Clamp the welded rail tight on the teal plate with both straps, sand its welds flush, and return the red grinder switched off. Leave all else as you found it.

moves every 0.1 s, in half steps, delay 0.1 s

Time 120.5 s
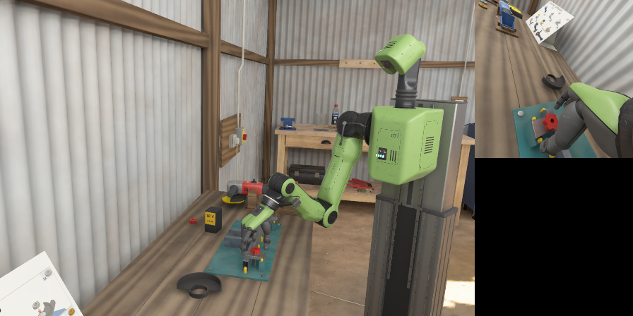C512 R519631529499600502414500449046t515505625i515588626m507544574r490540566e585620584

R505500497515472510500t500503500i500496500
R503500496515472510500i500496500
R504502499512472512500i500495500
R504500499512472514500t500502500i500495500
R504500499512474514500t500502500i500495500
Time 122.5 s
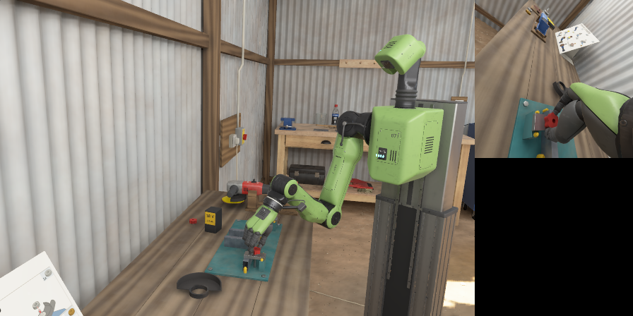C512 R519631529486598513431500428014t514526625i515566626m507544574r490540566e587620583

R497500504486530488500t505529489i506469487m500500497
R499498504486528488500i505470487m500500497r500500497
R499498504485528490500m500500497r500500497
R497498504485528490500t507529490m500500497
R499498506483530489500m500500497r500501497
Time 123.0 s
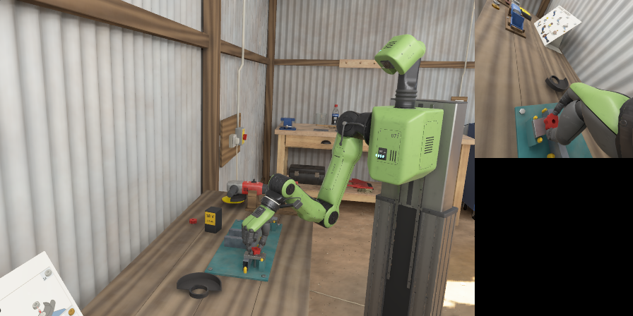C512 R519631528498600503416500446012t512527624i515564625m507544570r490540561e586620584

R499500506483530491500
R499500506483528493500t509529489m500500497r500501497
R499500506481528493500
R501500506481530493500t511529490m500500497r500501498
R501500506479530495500
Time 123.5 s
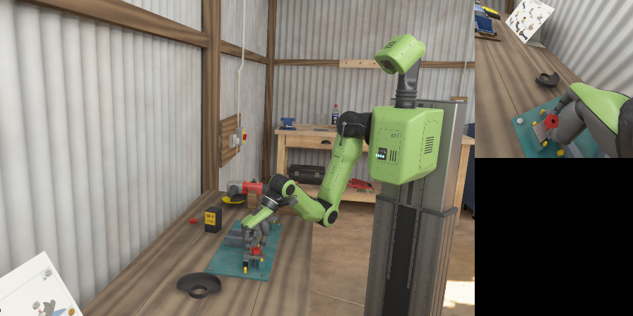C512 R519631529504599487405500470012t510527624i515564625m507544566r490541557e586620587

R501500506478528497500
R501500506480524497500t512529490i505471488m500501498r500501499
R501502506484520498500
R501502506484516500500t514529489
R501502504484516500500
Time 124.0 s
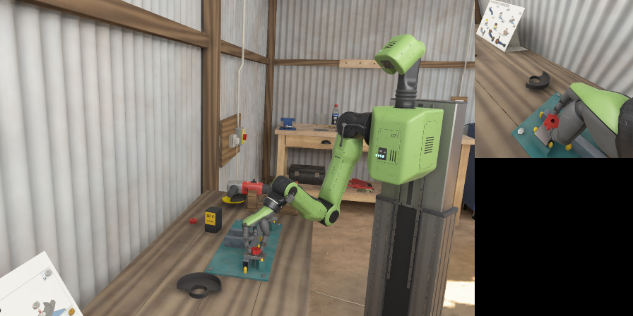C512 R519631529503595468400500492012t509528624i516564626m507545563r490543556e589621592

R501502504484516500500
R501502504482516499500t515528490
R501502504482516501500
R499502506480516501500t517527490i504469487
R499504506475516502500
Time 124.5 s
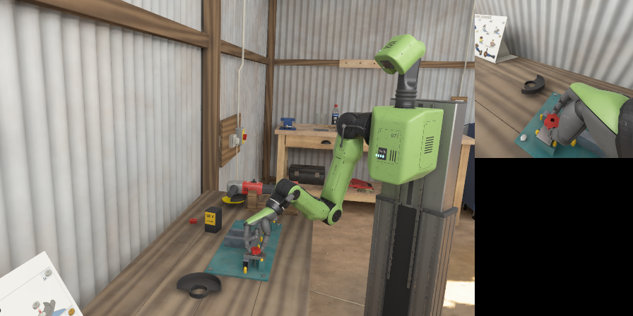C512 R519631529497588452400500506012t509529623i517566626m507545562r490543556e594622598

R501506506471516504500
R501506506469516505500
R499506508469514503500t518526491
R497504506480510501500
R495504505t519525491
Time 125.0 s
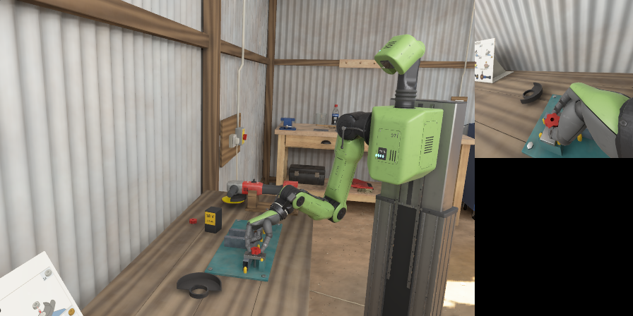C512 R520631529488575434401499517011t510530622i516568627m507545562r490543556e600622605

hold
R495502503498502500500
hold
hold
R500500498500500500500
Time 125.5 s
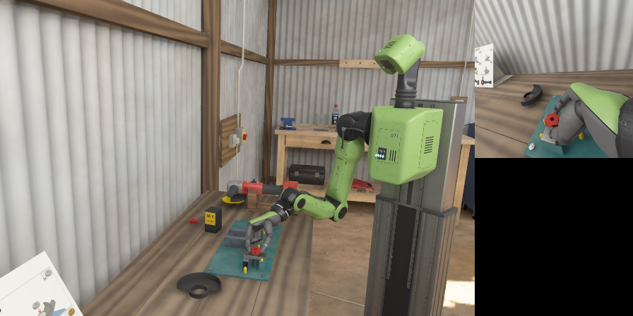C512 R520631529487572432402500518011t510531623i516568627m507545562r490543556e601622607

hold
Rt518523491
hold
hold
Rt511515496i503476493
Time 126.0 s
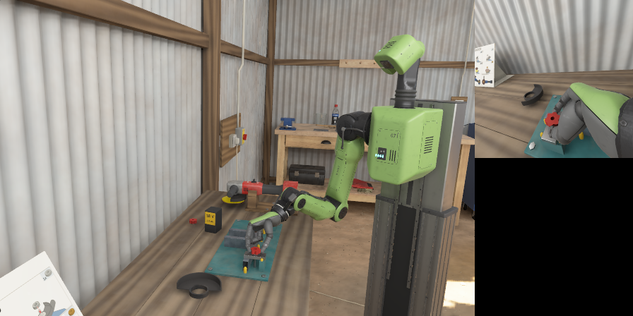C512 R520631529487572432402499518011t511532622i515569627m507545562r490543556e601622606

Rt503503499i500494499
Rt500499500i500501500
Rt500497500i499502500
Rt501496500i500502499
Rt501494501i500504499m500500501r500500501
Rt503484501i500510498m500499505r500499505
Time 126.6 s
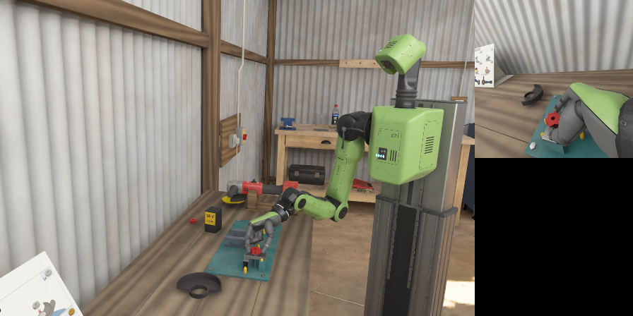C512 R520631529487572432402500518015t510529622i515573627m507545562r490543556e601622607

Rt505482502i500507499m500498507
Rt506482501i500503499m499499508r500499505
Rt503496501i500499500m499500506r500499505
Rt500503500i500498500m499500505r500499505
Rm500500503r500499504
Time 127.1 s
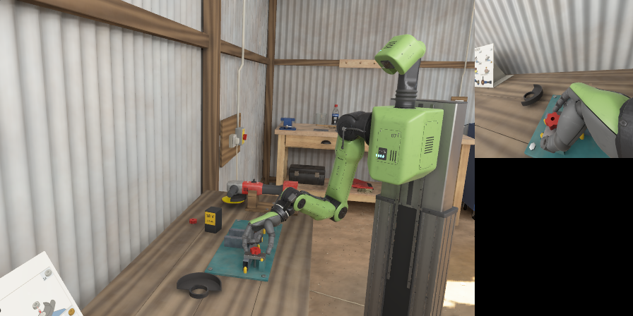C512 R520631529487572432402500518036t516511624i515579625m506544572r490541563e601622607

hold
hold
R500470500502502498500
R496444501507504495500
R475448518513510492500
R451470541518516491500
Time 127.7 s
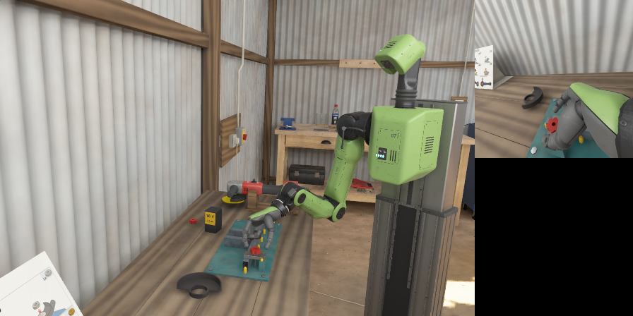C512 R519624530487574435402501521031t515515624i515578625m506543574r490540566e594622604

R434490559520522491500
R427502568522526491500
R426506572522528491500
R426506574522528491500
R426508576520528491500
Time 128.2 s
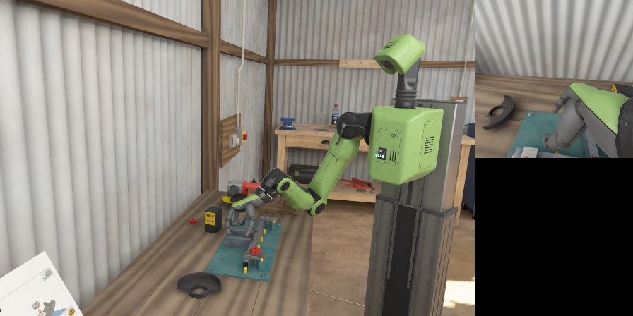C512 R501623547482586453409504542031t515515624i515578625m506543574r490540566e575614609

R425508578520528491500
R429506578520528491500
R431506580518528491500
R435506583518528489500
R436506585516526488500
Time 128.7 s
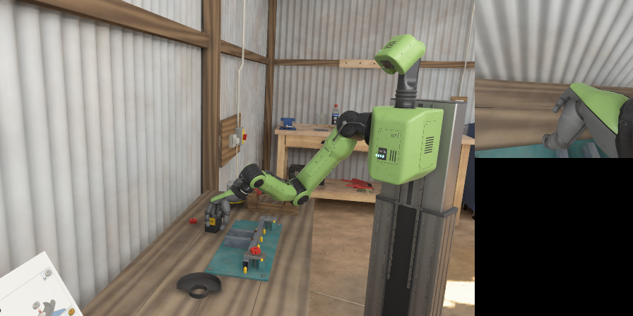C512 R484625566480594472422503562031t515515624i515578625m506543574r490540566e563607612

R438506588516526488500
R442506590514526488500
R447506593512526490500
R453508596512524490500
R461510599510522487500
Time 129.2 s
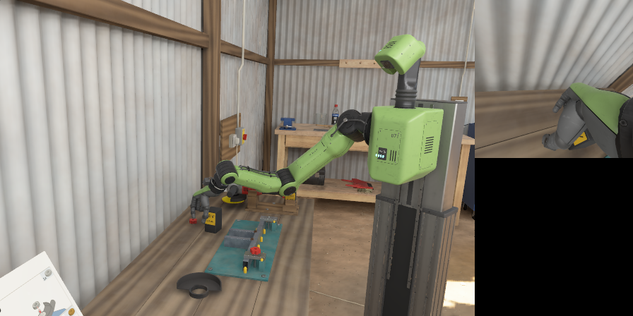C512 R466628592488599490442501581031t515515624i515578625m506543574r490540566e550595613

R467512598508522487500
R477516598508522489500
R485518595507518491500
R496516580505514491500
R499510559505510493500
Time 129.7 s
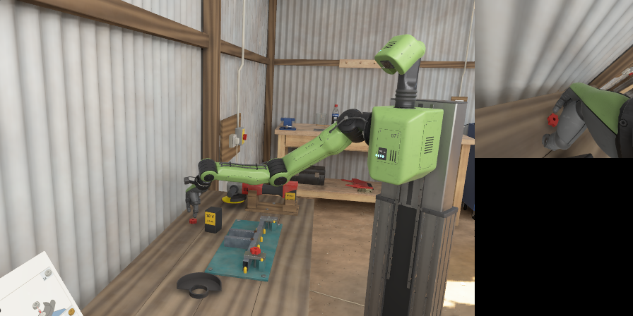C512 R459632618498600498458501591031t515515624i515578625m506543574r490540566e543587614

R501504531
R502500510502502500500
hold
hold
hold
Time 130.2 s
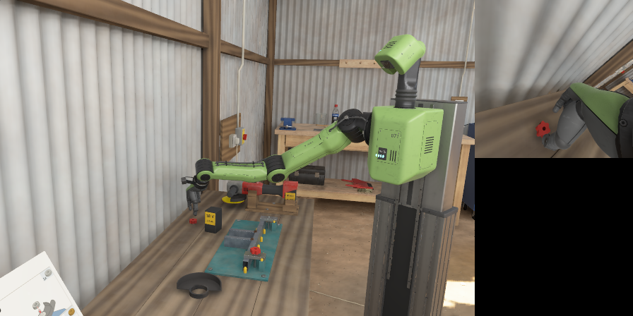C512 R460633624500600500461500592031t515515624i515578625m506543574r490540566e543586615

R500518498500498500500
R502534498500494500500
R502540498500492500500
R500534500500492500500
R502532498500492500500
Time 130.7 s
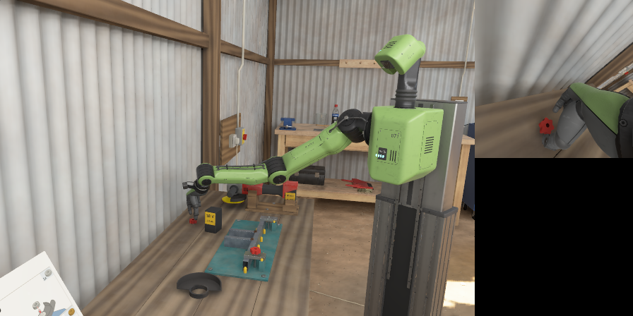C512 R460639623500600500458500591031t515515624i515578625m506543574r490540566e544588615

R502528498500492500500
R500516498
hold
R500500500
R500500500
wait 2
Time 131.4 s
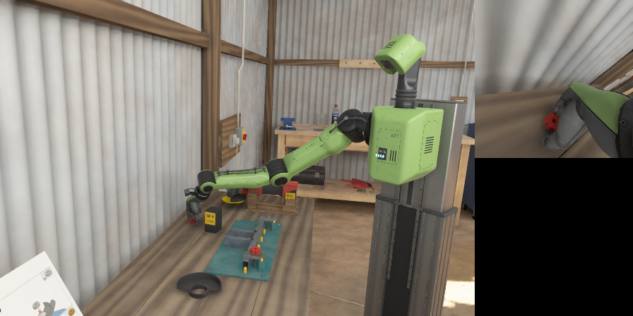C512 R460645623500600500454500589031t515515624i515578625m506543574r490540566e545589615

Rt500503500i500496500
Rt500511500i500488500
Ri500488500
Rt500510500i500488500
Rt500509500i500495500
Rt500502500i500499499
Rt501504499i501492498m500500499r500500499
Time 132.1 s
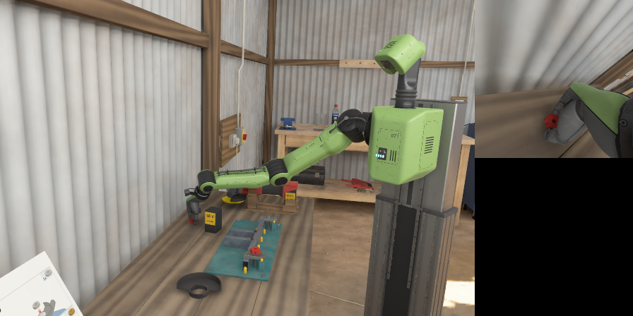C512 R460645623500600500454500589014t515526625i515567626m506543574r490540566e545589615

Rt501510497i502485495m500500497r500500497
R500496500t502515495i503481494
R500472500500506500500t501516495m500500497r500500497
R501444496500512500500t501518495i502483495m500500497r500500497
R499424480502502500500m500500497
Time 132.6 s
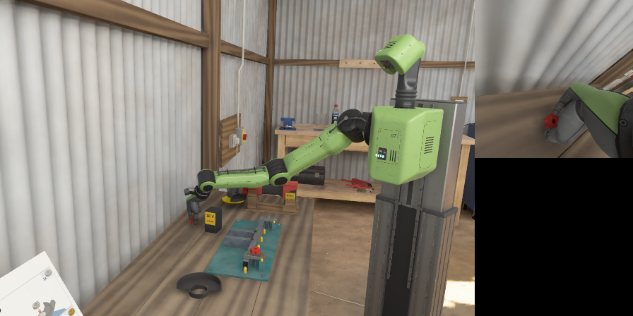C512 R460641623500600500456500590013t515526624i516564625m506544571r490540562e544588615

R500416462504488501500m500500497r500500497
R504414446506476501500m500500497r500501497
R512418437506470501500
R523428431506466499500m500500497r500501497
R535434429506466499500
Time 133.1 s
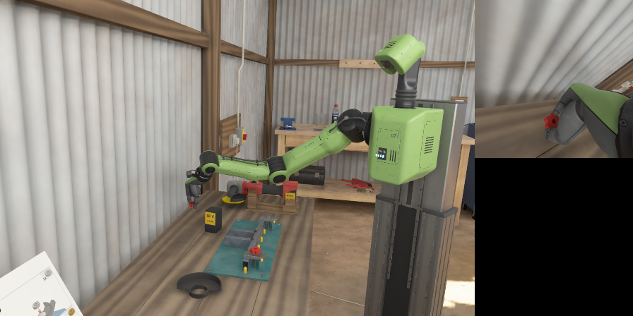C512 R461621613499600504444496583013t515526624i515564625m506544566r490541558e544587616

R545440432507472497500
R550446441505478495500m500501498r500501499
R545458454503484494500
R535470467501490494500
R519484483
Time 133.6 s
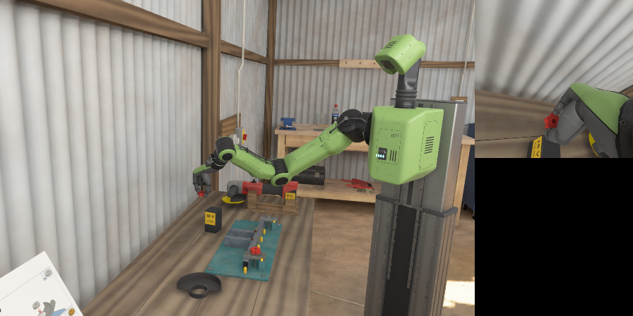C512 R472606597500600509426494567014t515526624i515564625m507545563r490542556e546590616

hold
hold
hold
hold
B503500505
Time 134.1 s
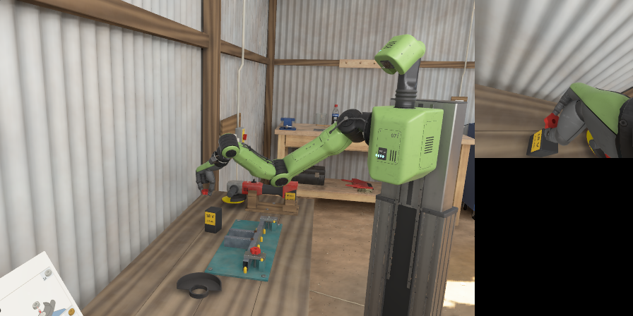C512 R475604595501600509425495566014t515526624i515564625m507545563r490543556e546590615

B508500515
B515500527
R499502494 B520501537
B526501546
B531501554
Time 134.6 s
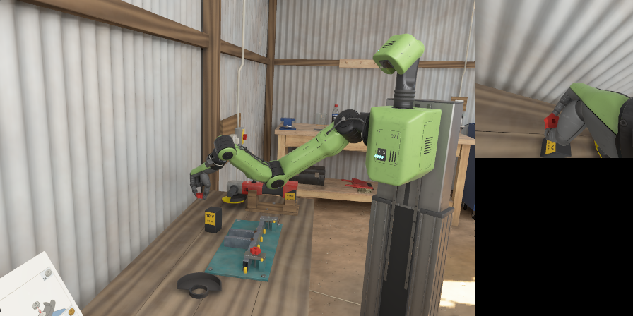C512 R468604575501600508419495559014t515526624i515564625m507545563r490543556e536590598

B535502562
R499500498 B538503570
B541503574
B543503575
R501498498 B545503579
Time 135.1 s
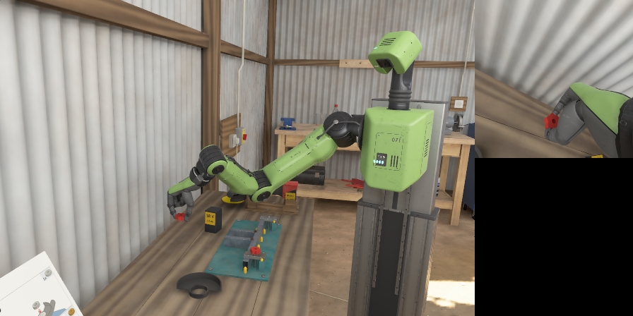C512 R459604522499600508408495540014t515526624i515564625m507545563r490543556e521590563

B545504580
B545504580
B543503577
B542503572
R503498503 B539503569
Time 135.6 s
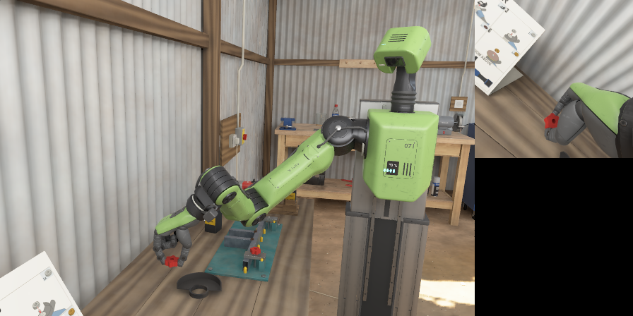C512 R466604450496600508401496511014t515526624i515564625m507545563r490543556e513590507

B536503563
B531502554
R501498502 B526502545
B521501537
B516501528
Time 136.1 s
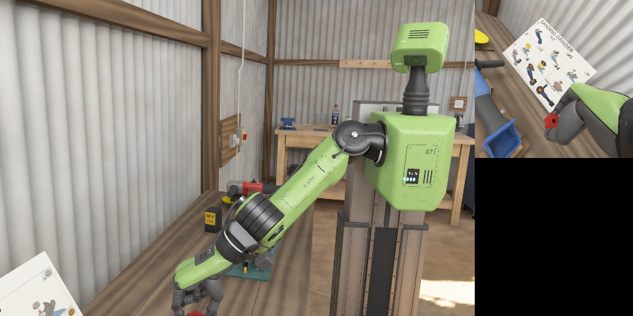C512 R485604399495600507401495489014t515526624i515564625m507545563r490543556e517590465

R499498503 B510501518
hold
B500501499
B500501494
B500501489
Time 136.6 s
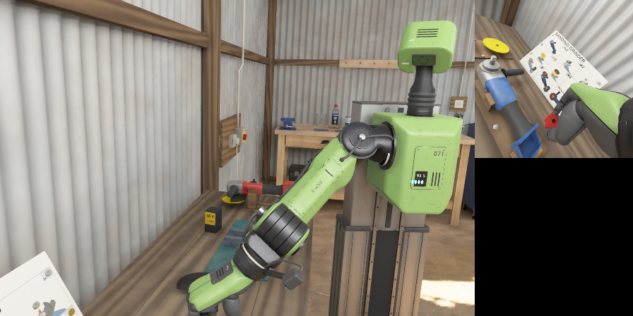C512 R490604387494600507401495484014t515526624i515564625m507545563r490543556e520590455

B500501483
B500501476
R499498503 B500501471
B500501466
R498500501 B500501462
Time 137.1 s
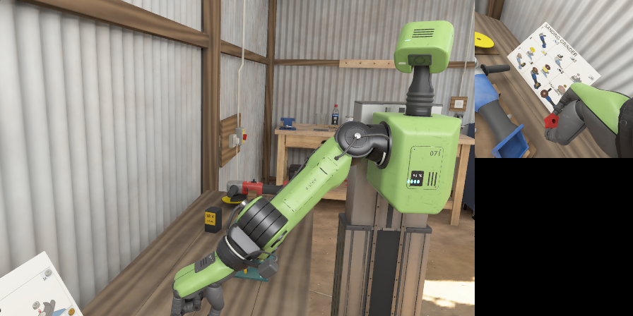C512 R482604397495600507401495491014t515526624i515564625m507545563r490543556e516590463

B500501457
B500501452
B500501447
Rt500518495 B500501443
B501501439
